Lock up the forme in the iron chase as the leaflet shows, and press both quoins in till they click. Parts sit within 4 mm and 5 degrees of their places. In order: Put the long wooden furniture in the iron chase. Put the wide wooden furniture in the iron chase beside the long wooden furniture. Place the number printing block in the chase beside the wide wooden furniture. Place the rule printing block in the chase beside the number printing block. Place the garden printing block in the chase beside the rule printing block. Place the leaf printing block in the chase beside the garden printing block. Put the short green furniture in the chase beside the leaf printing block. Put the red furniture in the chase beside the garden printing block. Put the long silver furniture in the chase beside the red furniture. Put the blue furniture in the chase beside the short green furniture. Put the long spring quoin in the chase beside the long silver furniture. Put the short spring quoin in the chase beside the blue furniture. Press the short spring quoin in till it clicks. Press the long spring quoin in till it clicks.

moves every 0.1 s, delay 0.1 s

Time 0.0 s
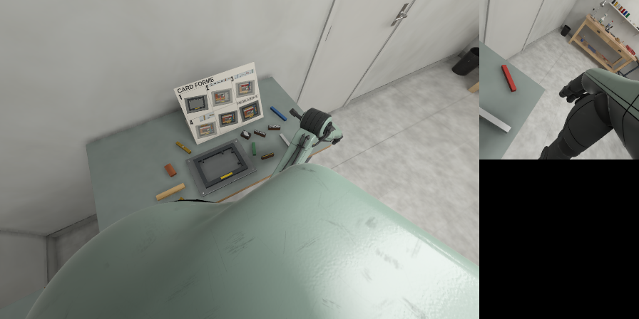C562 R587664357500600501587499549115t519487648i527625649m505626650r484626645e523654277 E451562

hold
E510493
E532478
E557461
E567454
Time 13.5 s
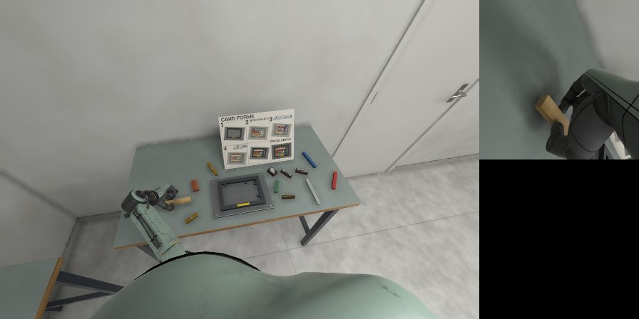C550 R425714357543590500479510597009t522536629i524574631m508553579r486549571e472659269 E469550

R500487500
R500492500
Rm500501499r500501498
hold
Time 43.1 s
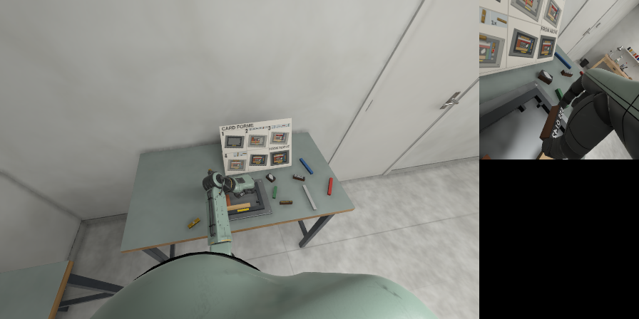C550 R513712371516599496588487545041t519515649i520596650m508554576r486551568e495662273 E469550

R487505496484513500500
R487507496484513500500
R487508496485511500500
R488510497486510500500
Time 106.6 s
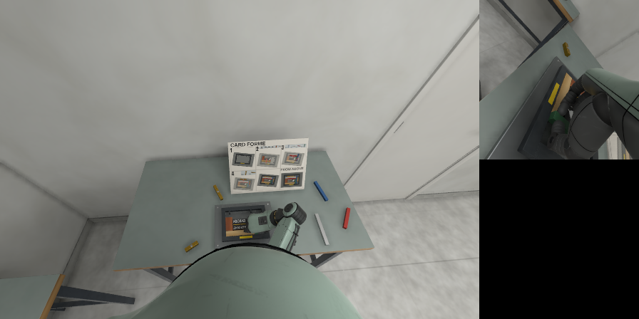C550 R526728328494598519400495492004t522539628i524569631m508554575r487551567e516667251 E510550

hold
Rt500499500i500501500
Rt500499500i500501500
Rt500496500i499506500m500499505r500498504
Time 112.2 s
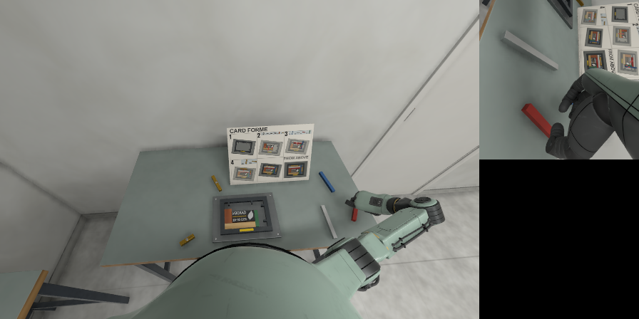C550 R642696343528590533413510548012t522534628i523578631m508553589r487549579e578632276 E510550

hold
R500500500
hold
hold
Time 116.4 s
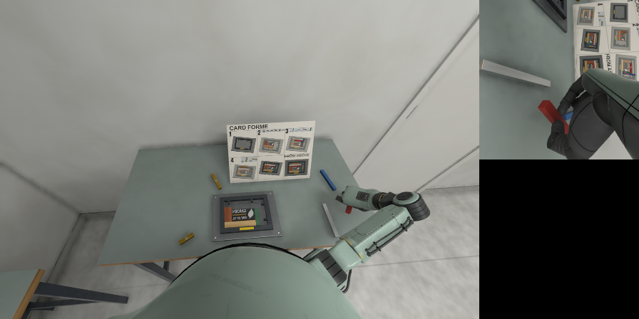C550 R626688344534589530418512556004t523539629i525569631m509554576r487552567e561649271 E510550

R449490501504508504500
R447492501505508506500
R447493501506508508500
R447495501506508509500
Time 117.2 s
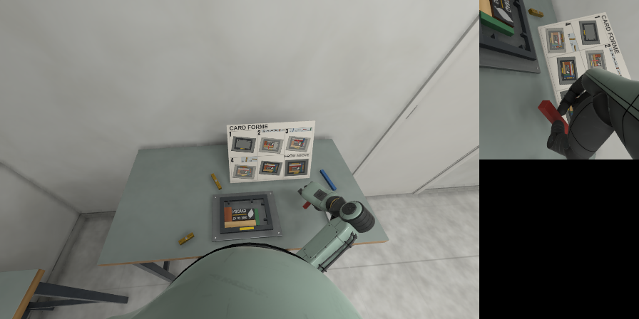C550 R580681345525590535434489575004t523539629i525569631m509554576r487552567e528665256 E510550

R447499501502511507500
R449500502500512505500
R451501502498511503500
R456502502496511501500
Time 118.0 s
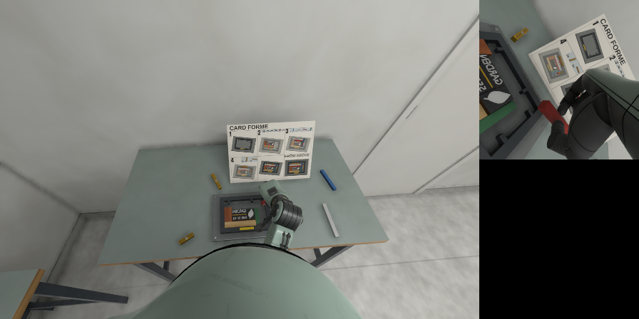C550 R539682345527594522464489593004t523539629i525569631m509554576r487552567e508667236 E510550

R471505502493508496500
R471506503492508495500
R470507503492508495500
R470508503492508495500
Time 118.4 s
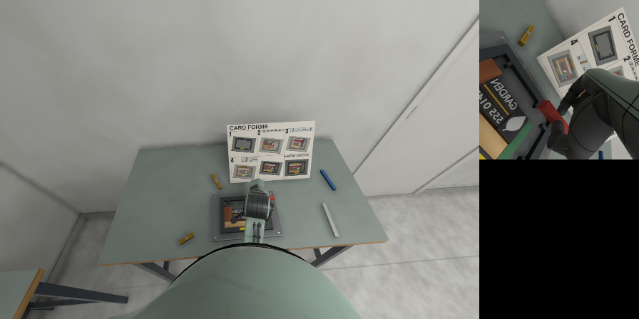C550 R526684345535593507477501597004t523539629i525569631m509554576r487552567e510667237 E510550

R471510503491508494500
R472513503491508494500
R478515502493507495500
R488515501496504497500
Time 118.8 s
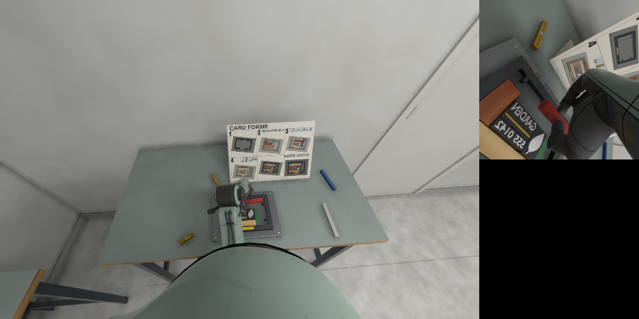C550 R514689346544589490490515598004t523539629i525569631m509554576r487552567e510668246 E510550

R496511500
hold
R500501499
hold
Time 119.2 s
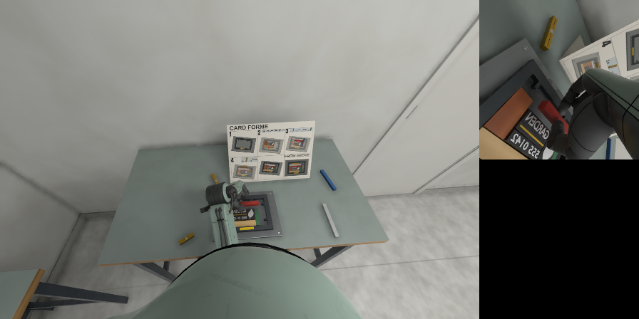C550 R511694346546587486494519598004t523539629i525569631m509554576r487552567e509667248 E510550

hold
R500501500
R500504500499500502500
R500507500
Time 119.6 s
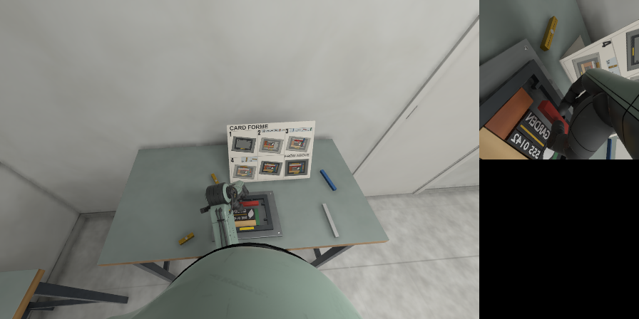C550 R511694346546588486494519598004t523539629i525569631m509554576r487552567e509667247 E510550

R500507500
R500507500
R500506500
R499505498
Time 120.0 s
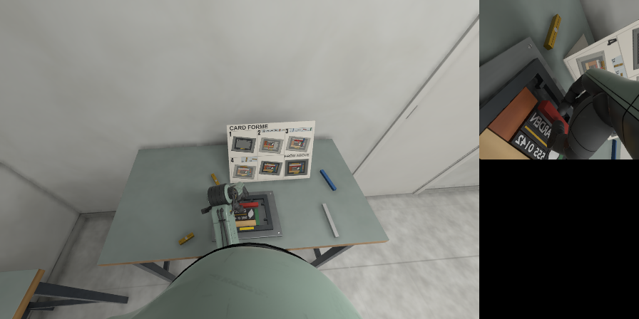C550 R511697346545588485494520598004t523539629i525569631m509554576r487552567e509667247 E510550

R497502495
R497500495
hold
hold
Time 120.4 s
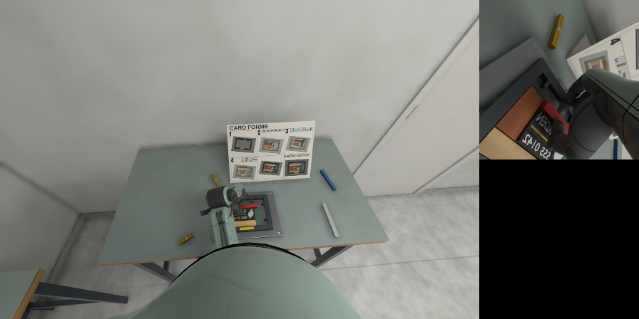C550 R510698344545588485494520598004t523539629i525569631m509554576r487552567e510668245 E510550

Ri501494498
Rt500503499i500497499
Rt500499500i500500499
Ri500501500
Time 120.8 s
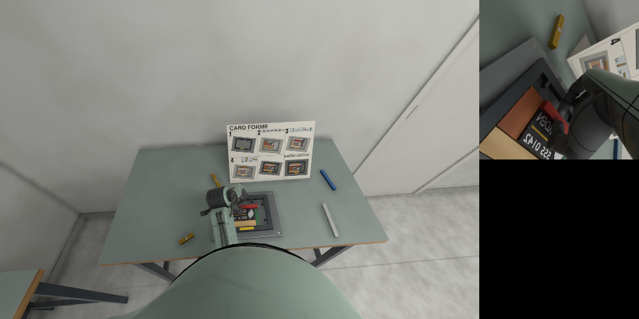C550 R510698344544588485494520598004t522539629i525569631m509554576r487552567e510668245 E510550

Rt500499500
Rt500498500i500503500m500500501r500500501
Rt500497500
Rt500496500i499504500
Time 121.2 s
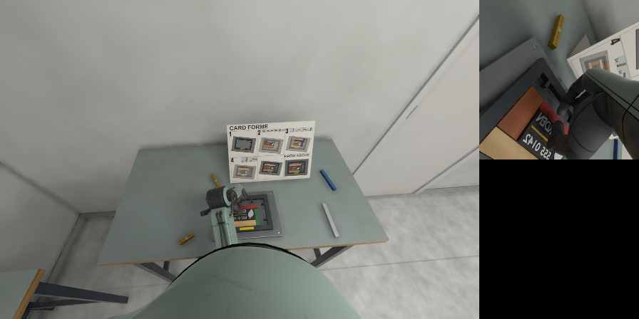C550 R510698344544588485494520598006t522537629i525571631m509554577r487552568e510668245 E510550

hold
Rt500499500i499504500m500499503r500499503
Rt500501500i500502500m499499507r500498506
Rt500502500m499498509r500499506
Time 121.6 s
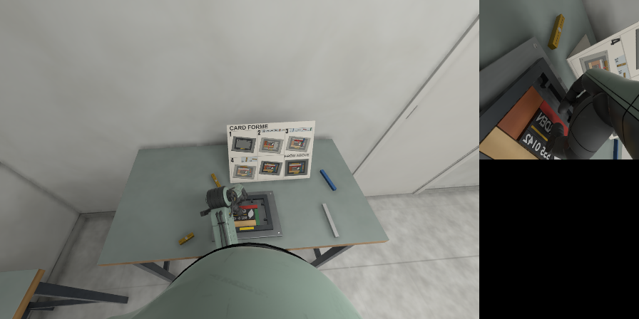C550 R510698344545588485494520598011t522535629i524575631m509553579r487551570e510668245 E510550

Rt500502500m499500507r500499506
R500497500m500500505r500499506
R500494500m500501503
R500490500r500499503
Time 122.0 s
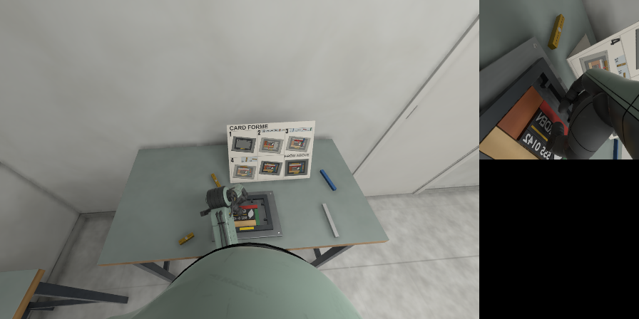C550 R510697344545588485494520598009t522537629i524576631m508552587r487549578e510668245 E510550

R500487500m500500502
R500486500
R500487500
R500491500
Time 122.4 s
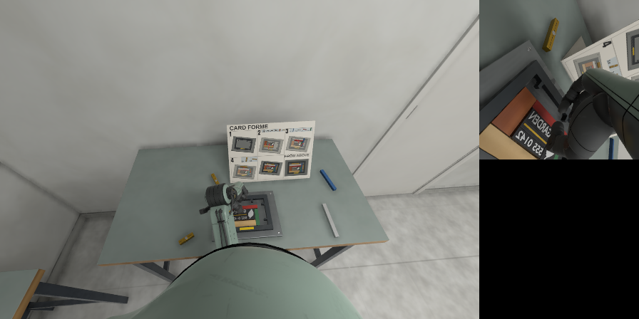C550 R510693344544588485494520598008t522537629i524576631m508552589r487548580e509667247 E510550

hold
hold
R502499501i500501500
R508495502501502502500t500498500i499502500
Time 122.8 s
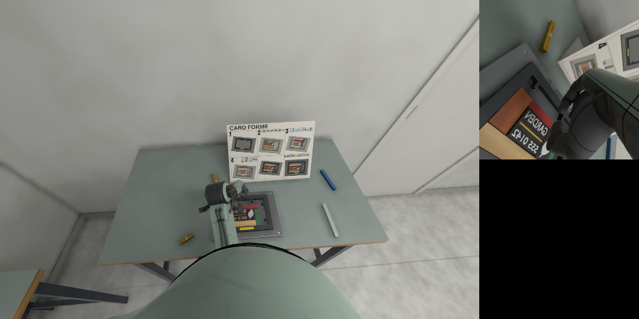C550 R510690344544588485494520598008t522537629i524576631m508552590r487548580e509667248 E510550

R516491504504504504500
R527492506507506508500
R534494506510508510500
R535496505511510511500
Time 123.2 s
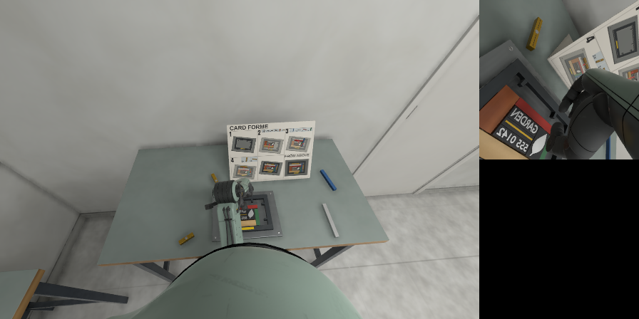C550 R518688346535593489499512599011t522535629i523578631m508552590r487548580e510667246 E510550

R534496505512510510500
R533498504512511509500
R533498503512512509500
R533499501512512507500
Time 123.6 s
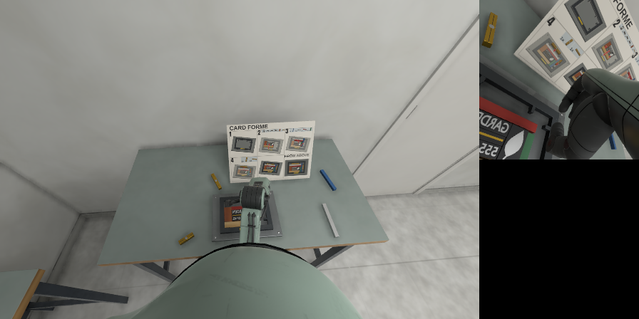C550 R531686349520598499512498599011t522535629i523578631m508552590r487548580e510668242 E510550

R533499500511513506500
R533500499510514506500
R534501499510515505500
R534501498508516503500
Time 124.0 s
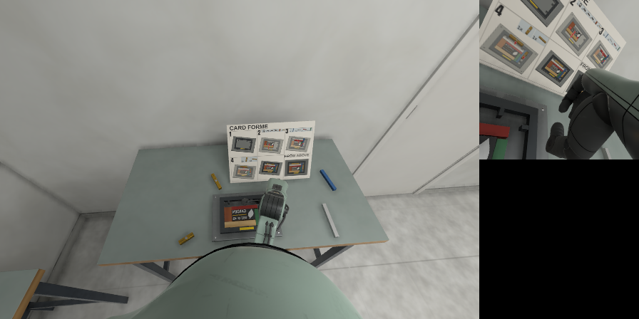C550 R547686350509599514536484592011t522535629i523578631m508552590r487548580e508667237 E510550

R535501497506517502500
R535501497504518502500
R534501497502519501500
R534501497499519500500
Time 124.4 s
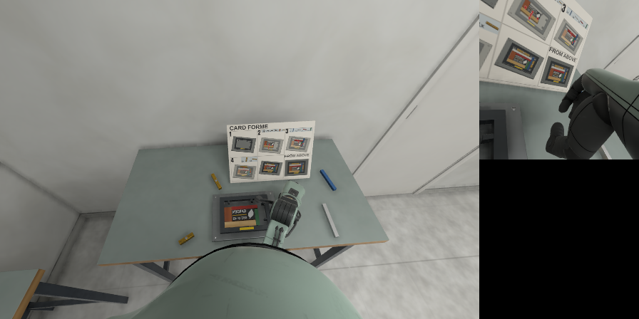C550 R562686349509598520559479578011t522535629i523578631m508552590r487548580e509668239 E510550

R533501497497519500500
R532501496494518500500
R531501496492517500500
R529502496491516500500
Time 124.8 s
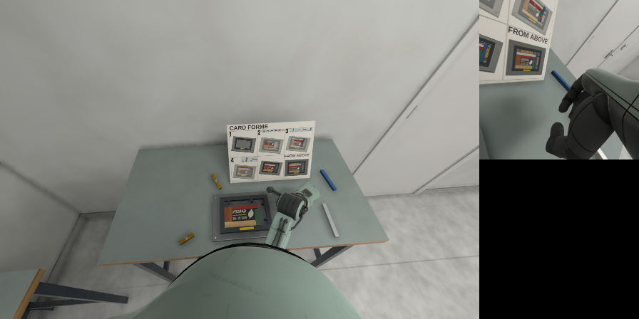C550 R577687347512599512578483560011t522535629i523578631m508552590r487548580e514667249 E510550

R528502495489516500500
R527502494488515501500
R526502493487514502500
R526502492486514502500
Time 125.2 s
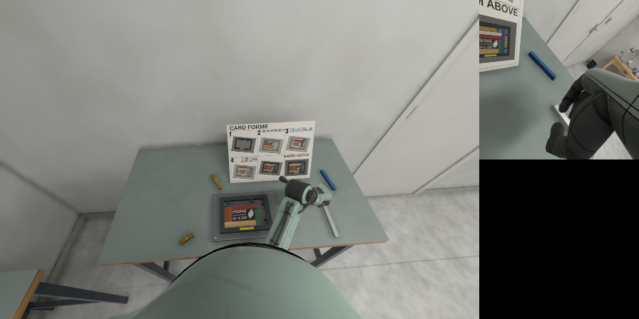C550 R590688344511599494591493542011t522535629i523578631m508552590r487548580e521665262 E510550

R526502492486513502500
R524504490486512503500
R524505489486512503500
R523506488487511503500
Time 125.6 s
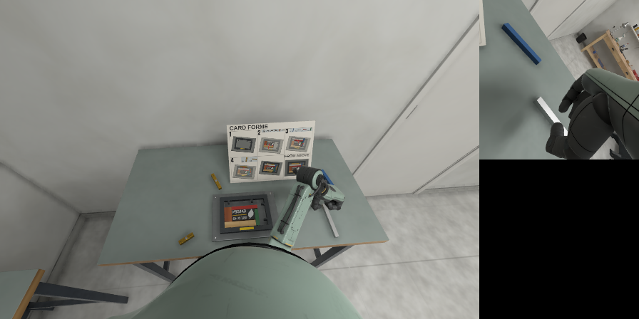C550 R599690339504597475597503526011t522535629i523578631m508552590r487548580e528661272 E510550

R520507489488509503500
R514510491492507502500
R508511495496504501500
R503507498498501500500
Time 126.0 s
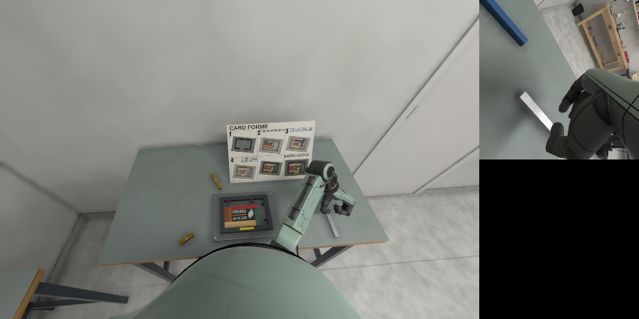C550 R607693334495591459599510510011t522535629i523578631m508552590r487548580e535657280 E510550

hold
hold
R500508501
R500516502
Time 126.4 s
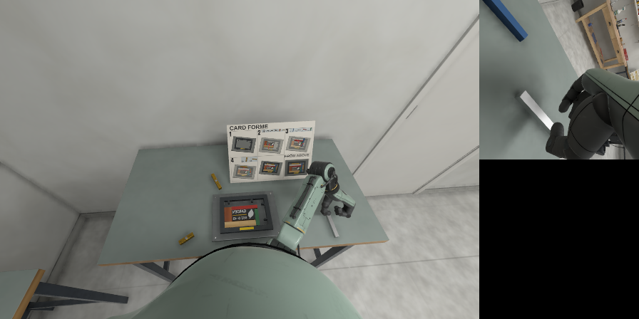C550 R608695333494590457599511509011t522535629i523578631m508552590r487548580e536656281 E510550

R500518501
R500516501
R500514500
R500510500
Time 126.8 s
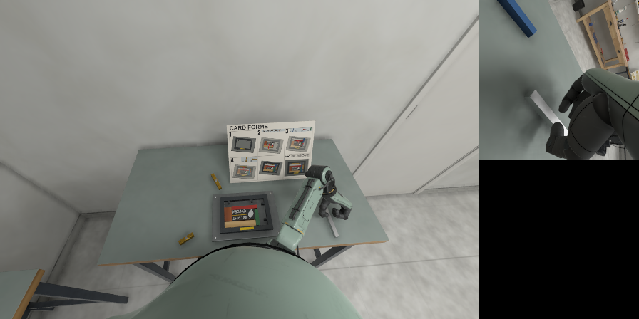C550 R608702334494590457599511509011t522535629i523578631m508552590r487548580e536657280 E510550

R500505500
hold
hold
Rt500502500i500498500
Rt500505500i501495500
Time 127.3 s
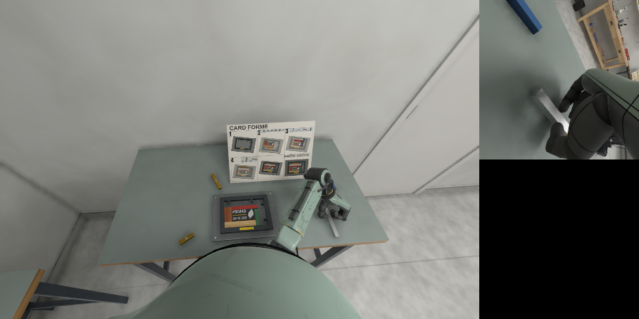C550 R608705334494590457599511509011t522535629i523578631m508552590r487548580e535657280 E510550

Ri501495500
Ri501495500
Rt500497500i500495500
Ri500495500
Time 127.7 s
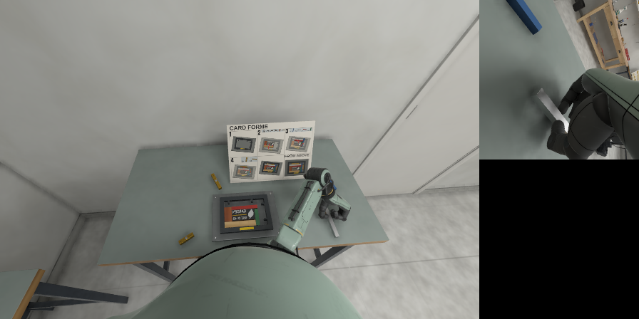C550 R608705334494590457599511509004t522539629i524572631m508552590r487548580e535657280 E510550

Rt500499499i500498499
Rt501504498i501497497m500500497r500500497
Rt501508497i501494496m500499496r500500496
Ri501495497
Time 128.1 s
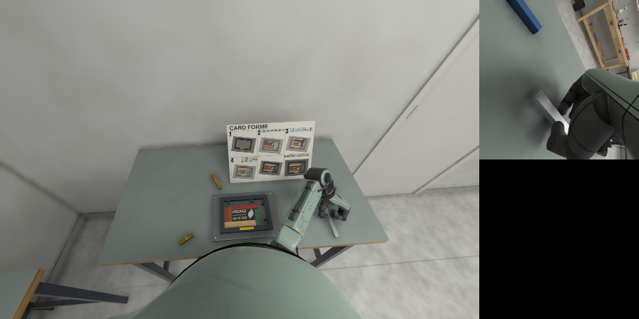C550 R608705334494590457599511509004t522538628i525569630m508552587r487548577e535657280 E510550

Rt500507498i501493498m500500496r500500496
Rt500508497i501493497m500500496
Rt501508497m500500496r500500497
R500497500t501509497i502492496m500500496r500501497
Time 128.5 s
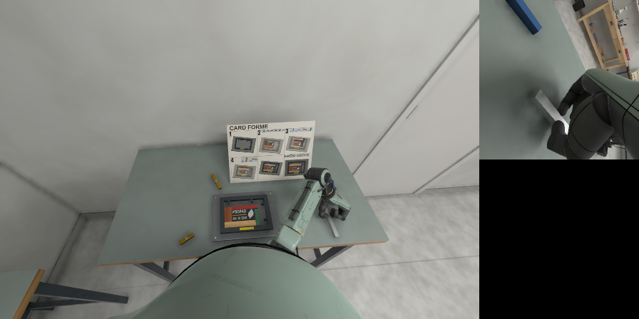C550 R609705334494590457599510509003t522538628i524569630m508552583r487549574e535657280 E510550

R500493500
R500489500m500500496r500501497
R499487500
R500485500m500501497r500501497
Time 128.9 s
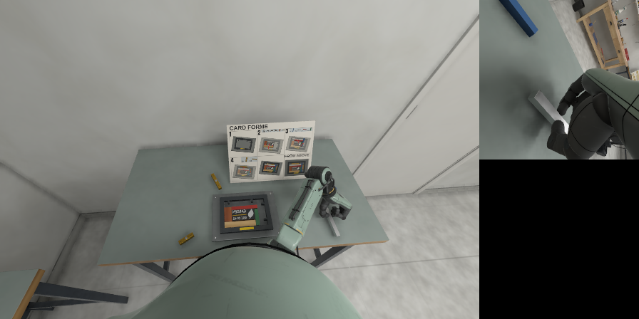C550 R608700334494590457599510509003t523539629i525569631m508552578r487550570e535657280 E510550

R500486500t501509496
R500492500r500501498
Rm500501499r500501499
hold
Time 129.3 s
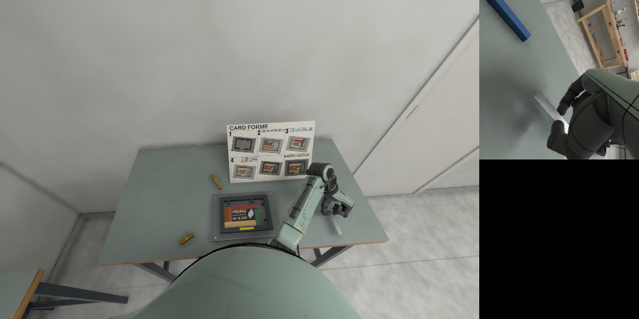C550 R608697334494590457599510509003t523539629i525569631m508553576r487551567e536656281 E510550

hold
R494492501499499500500
R486486502500496500500
R472486504500491500500
R459489506500486501500
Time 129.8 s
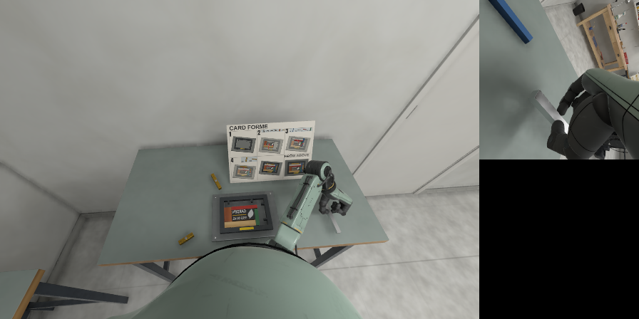C550 R604693334496590457599510514004t523539629i525569631m508554576r487551567e534657280 E510550

R453492507500483501500
R453494507500482501500
R456495506500482501500
R459496506500482501500
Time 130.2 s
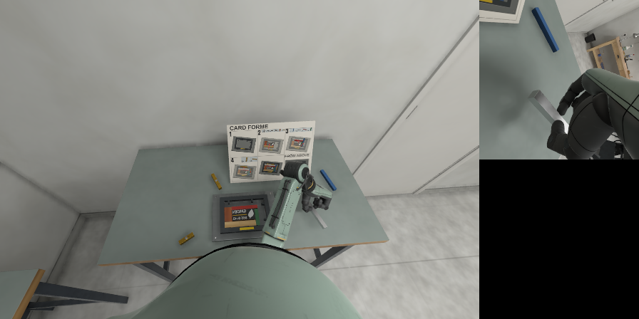C550 R585690337507590458592511539004t523539629i525569631m508554576r487551567e524662273 E510550

R460497506500482501500
R461497506500482502500
R462498505500482502500
R462498505500482502500
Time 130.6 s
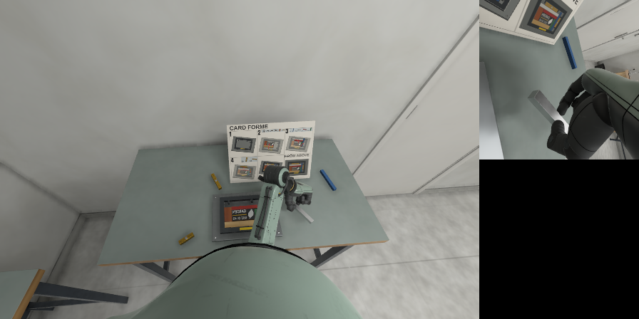C550 R568688340518590461577511562004t523539629i525569631m508554576r487551567e517665265 E510550

R463498505500482501500
R463498506500482501500
R463499505500481502500
R463499505500481502500
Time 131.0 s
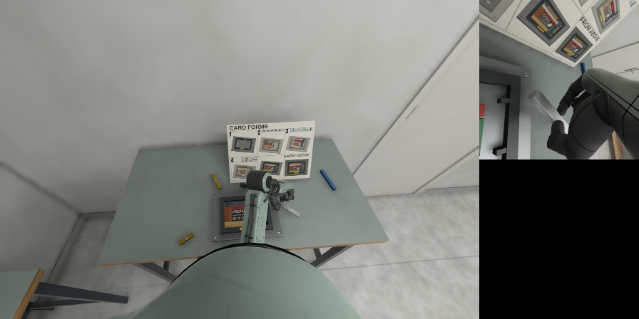C550 R551687342527591468557512581004t523539629i525569631m508554576r487551567e513666257 E510550

R462499505500482501500
R461500505499482501500
R460501505499482502500
R459501506500482502500
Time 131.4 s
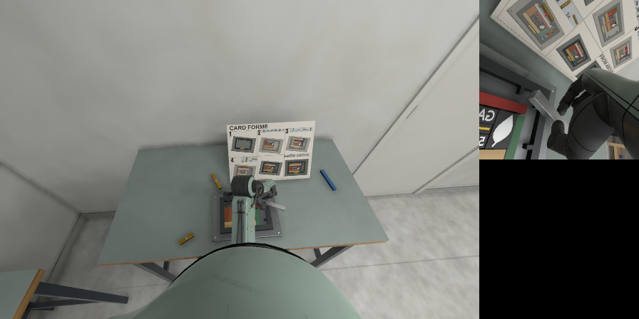C550 R535687344535591475532513594004t523539629i525569631m508554576r487551567e510667252 E510550

R457502506500482502500
R454504506499482502500
R457507506500484501500
R463511506500487501500
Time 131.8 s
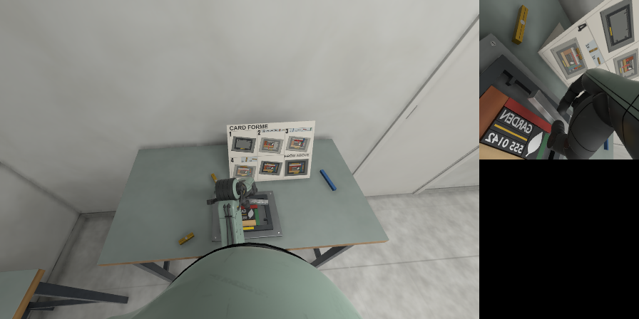C550 R514689347539591486503514599004t523539629i525569631m508554576r487551567e509667249 E510550

R476515504500491501500
R489515502500495501500
R497510500
hold
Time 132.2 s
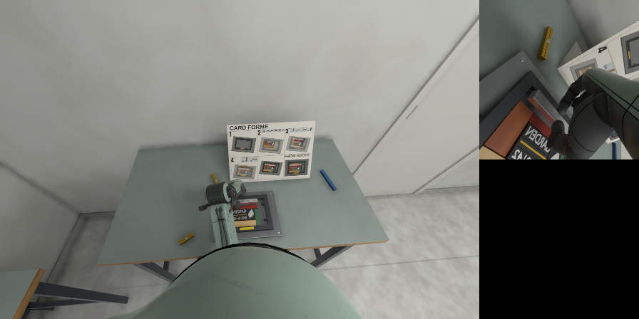C550 R507695348540591489494515599004t523539629i525569631m508554576r487551567e509667247 E510550

R500500500500500501500
hold
R500500501
R501503502503500499500
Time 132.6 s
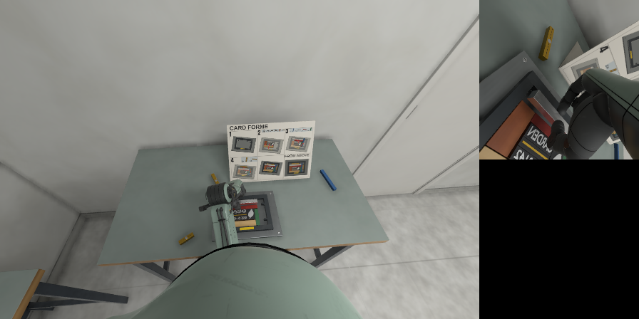C550 R507695348539591489494515599004t523539629i525569631m508554576r487551567e509667247 E510550

R501506502504500498500
R500507501503500499500
R499505500
R500503499
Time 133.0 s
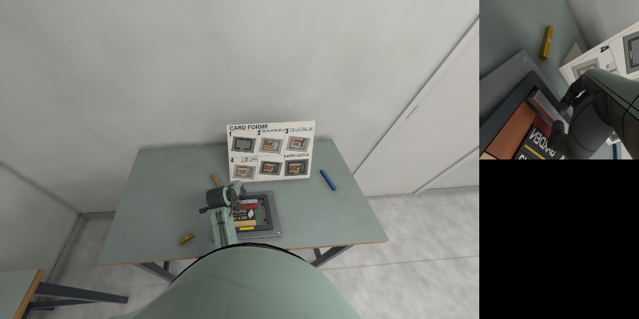C550 R507697349541591493494510599004t523539629i525569631m508554576r487551567e510668245 E510550

R500501497
R500500496
R500499497
hold
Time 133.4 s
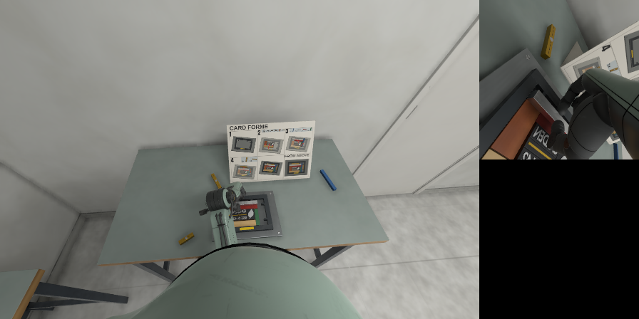C550 R507698348541591493494510599004t523539629i525569631m508554576r487551567e510668243 E510550

R500498502
R500495502
R500493501
R500495500
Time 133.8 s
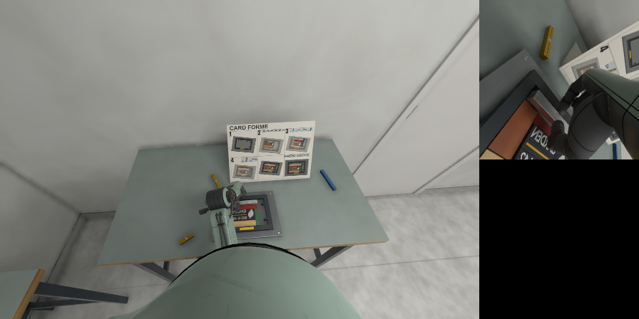C550 R507696348541591493494510599004t523539629i525569631m508554576r487551567e510668244 E510550

hold
hold
R501497501497501502500
R502494501495501505500t502510495
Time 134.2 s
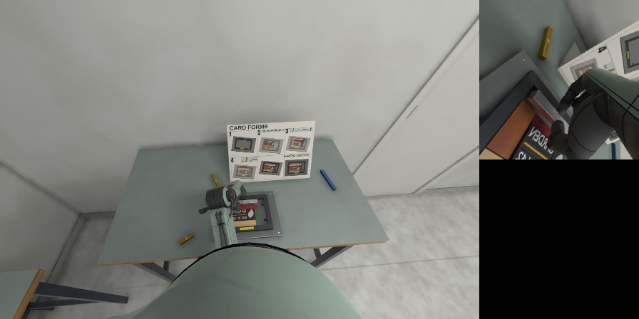C550 R507696348540591492494511599004t523539629i525569631m508554576r487551567e510668244 E510550

R502498501496501504500
R501504501
R500507500
R500508499
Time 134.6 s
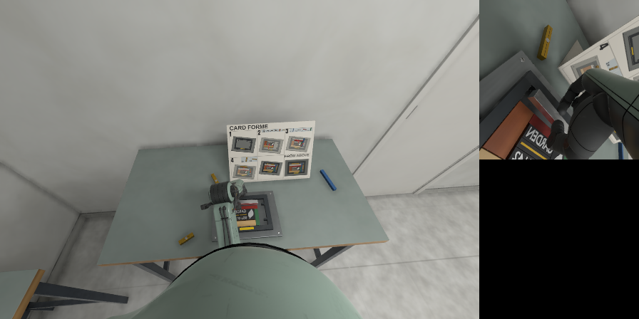C550 R508696349536592488495515599004t523539629i525569631m508554576r487551567e509667248 E510550

R500509499
R500509500
R499505499
R498501497
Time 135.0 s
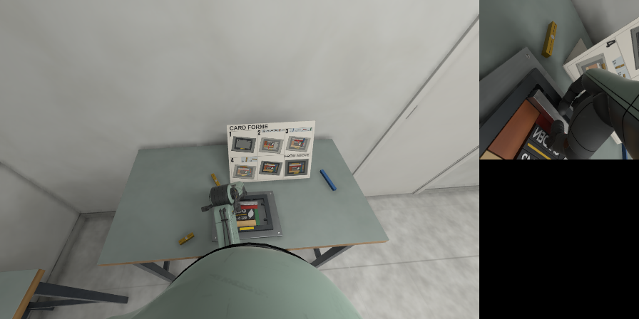C550 R508699349536592488495515599004t523539629i525569631m508554576r487551567e509667246 E510550

R498501497i500492497
hold
hold
hold
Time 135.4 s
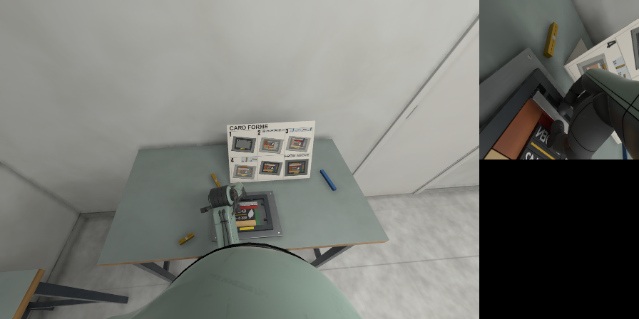C550 R507700348536592488495515599004t523539629i524569631m508554576r487551567e510668246 E510550

Rt501505498i501496498
Rt500499500i500500499
Ri500501500
Rt500499500
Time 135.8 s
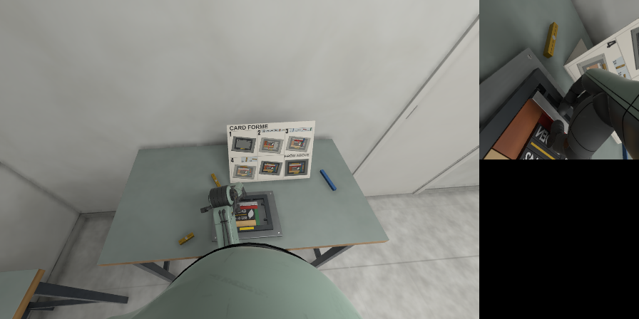C550 R507700348536592488495515599004t523539629i524569631m508554576r487551567e510668246 E510550

Rt500498500i500502500
Rt500498500i500503500
Rt500495500i499507500m500500501r500500501
Rt500495500i499511500m500499506r500498506
Rt499497500i498510500m500500507r500499506
